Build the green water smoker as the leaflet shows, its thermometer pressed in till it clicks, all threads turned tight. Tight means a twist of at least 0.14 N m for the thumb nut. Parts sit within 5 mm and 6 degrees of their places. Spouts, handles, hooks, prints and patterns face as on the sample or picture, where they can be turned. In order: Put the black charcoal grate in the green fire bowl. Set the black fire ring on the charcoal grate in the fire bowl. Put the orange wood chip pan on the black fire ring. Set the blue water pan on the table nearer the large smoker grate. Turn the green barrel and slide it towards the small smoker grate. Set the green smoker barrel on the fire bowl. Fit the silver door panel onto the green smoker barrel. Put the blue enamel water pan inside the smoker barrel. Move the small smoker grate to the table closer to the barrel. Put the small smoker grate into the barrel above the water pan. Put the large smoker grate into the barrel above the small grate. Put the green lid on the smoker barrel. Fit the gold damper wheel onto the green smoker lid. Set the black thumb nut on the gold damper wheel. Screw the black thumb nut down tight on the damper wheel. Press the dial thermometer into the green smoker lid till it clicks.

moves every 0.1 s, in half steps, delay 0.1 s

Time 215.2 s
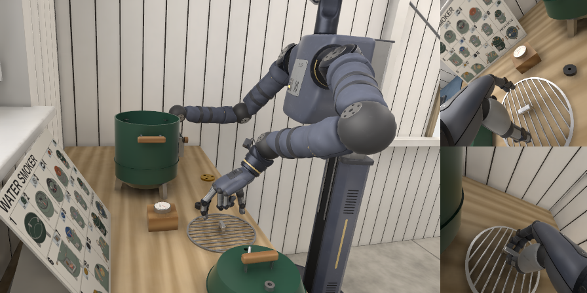C517 R431612564490597479401489500007t515537624i524560625m506559625r490542556l478541551e530571615 L512609451500600500595500532087t515505624i524405626m506401625r490460565l478461559e568529391

R487388515500496500500 Lt500487500i500512500m500512500
R482390522500494500500 Lt500487500i500511500m500512500
R477392528500494500500e462450524 Lt500488500i500512500m500512500
R473394530498492499500 L500500500t500490500i500505500m500512500
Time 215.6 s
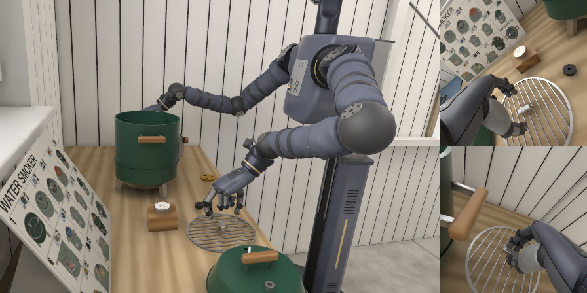C517 R429589567490597479401489496007t515537624i524560625m506559625r490542556l478541551e525564619 L512609451500600500595500532056t515489624i524419625m506417625r490460565l478461559e568529391

R470394527498490499500 Lt500498500i500505500m500505500
R472394516500486500500 Lt500498500i500503500m500504500
R483398489500484500500 Lt499500500i500501500m500501500
R499406457500482500500m500490495r500501499l500501500 Lt500493499i500503499m500505499r500499499l501500499
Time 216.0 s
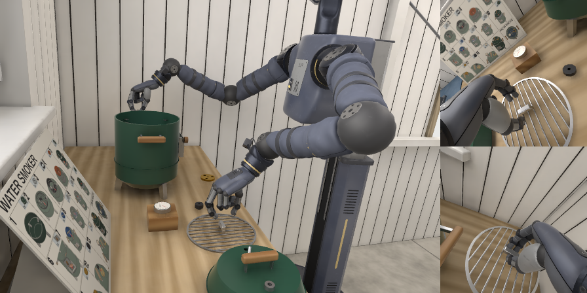C517 R422564572492597478401489487007t514537624i524560625m506559625r490542556l478541551e513550621 L512609451500600500595500532038t515481625i524427626m506427625r490460565l478461559e568529391

R514424429500484500500 Lt500498500i500502500m500501500r500500501l501500500
R530442410500486500500 Lt501492499i500505500m500504499r500500499l500500499
R539458402500488500500 Lt500501500i500499500m501498500r500500501l500500501
R543468401500490500500
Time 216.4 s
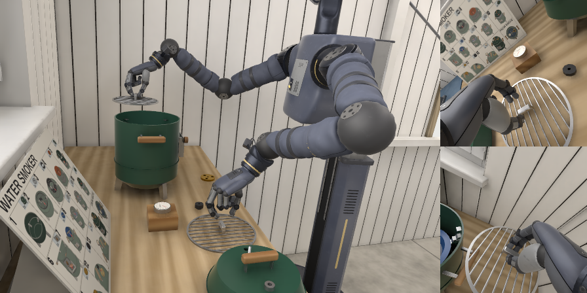C517 R425550558495597477403490477007t515537624i524560625m506558625r490543556l478542551e508546616 L512609451500600500595500532031t515476624i524430625m506430625r490460565l479461559e568529391

R544478399500490500500
R546484400500490500500
R547492399498492499500
R546504400498492499500
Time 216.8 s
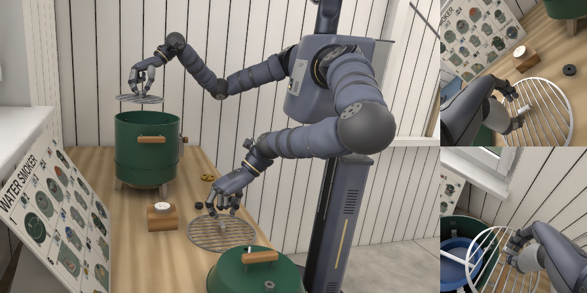C517 R437544534497597477406490469007t515537624i524560625m506558625r490543556l478542551e502546603 L512609451500600500595500532035t515478624i524428625m507428625r490460566l479461560e568529391

R542518411500492500500
R537528424500494500500
R525534448e503514477
R511532470500498500500
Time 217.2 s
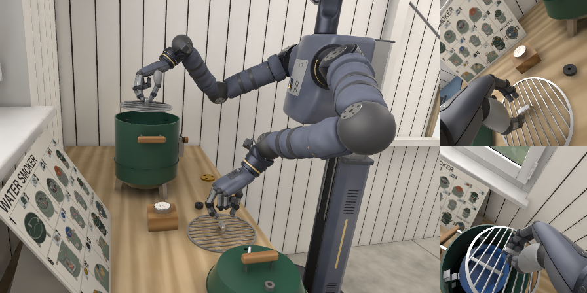C517 R445548517498597477407490465007t515537624i524560625m506558625r490543556l478542551e502549595 L512609451500600500595500532035t515478624i524428625m507428625r490460566l479461560e568529391

R505520488
hold
hold
hold
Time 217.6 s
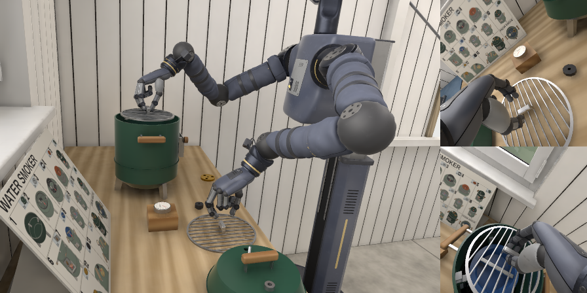C517 R446553513499597477407490464007t515537624i524560625m506558625r490543556l478542551e503550593 L512609451500600500595500532035t515478624i524428625m507428625r490460566l479461560e568529391

R500520503
R500542503 L500500500
R502556501
R502558501500502500500
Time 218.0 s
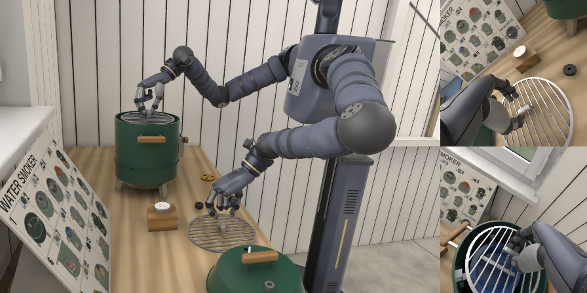C517 R446559513499597477407490464007t515537624i524560625m506558625r490543556l478542551e506554595 L512609451500600500595500532035t515478624i524428625m507428625r490460566l479461560e568529391

R500550500t502518494
R500538500
R502530501
R502522501
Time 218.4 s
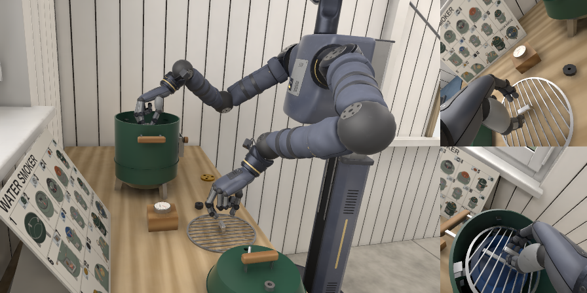C517 R446568513499597477407490465007t514537625i524560625m506558625r490543556l478542551e508558595 L512609451500600500595500532035t515478624i524428625m507428625r490460566l479461560e568529391

R500512500
hold
hold
Rt501514496i499493498m500493497 L500520500t500497500i500503500m500504500
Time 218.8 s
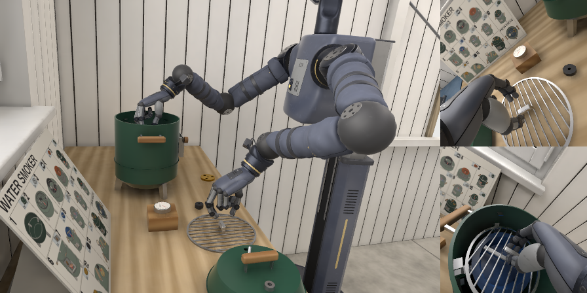C517 R446571513498597477407490465007t514537625i524560625m506558625r490543556l478542551e509559596 L512609451500600500595500532035t515478624i524428625m507428625r490460566l479461560e568529391

R500500500t500505499i500498499m500497499 L500538500t500496500i500504500
R500498500t500499500i500501500m500501500 L500542500t500496500i500504500m500504500
R500494500t500498500i500502500m500502500 L499534502t500497500i500504500m500504500
R500476500t500497500i500503500m500503500 L500520500t500497500i500504500m500504500
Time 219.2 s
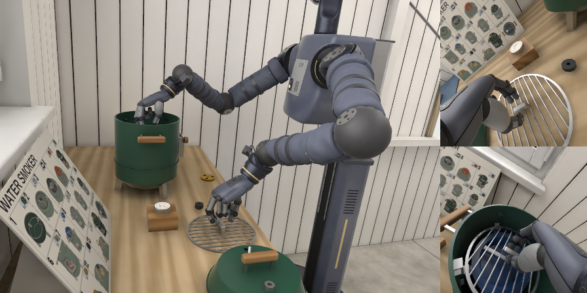C517 R446571513499597477407490465009t514536625i524561625m506559626r490543556l478542551e509559596 L512615451500600500595500532027t515474624i524432625m507432625r490460566l479461560e567532392

R504452501500498500500t500496500i500504500m500504500 Lt500497500i500504500m500505500
R518430507501496498500t500488499i500512500m500511500r500498504l501498503 Lt500497500i500504500m500505500
R534420515503494500500t501483499i500516500m500515499r500499504l500499503 Lt500497500i500504500m500505500
R556430526504492501500i500510500m500512500r500498507l500499504 Lt500497500i500504500m500505500
